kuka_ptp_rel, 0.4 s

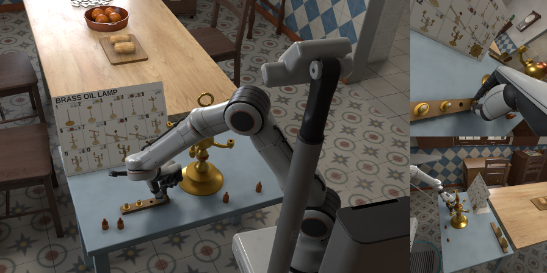R joints -55 33 106 -69 69 96, 474 342 788, -4 -18 -98, 88 -48 5, 1, tips 22 49 177, 23 80 179, 9 62 105, -14 57 94, -31 55 85. Torso joints 462. Camera -686 578 1975, 75 -24 -62, -27 -96 5

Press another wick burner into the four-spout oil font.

PTP_REL {A1 -0.02, A2 -0.61, A3 0.05, A4 0.12, A5 0.45, A6 -0.63}
GRIP(0.0)
SET_thumb({thumb_x 1.9, thumb_y 18.1, thumb_z -5.2})
SET_index({index_x 3.0, index_y -17.0, index_z -6.3})
SET_middle({middle_x 0.1, middle_y -0.2, middle_z -7.0})
SET_ring({ring_x 0.1, ring_y -0.3, ring_z -4.9})
SET_little({little_x 1.3, little_y 1.4, little_z -5.8})
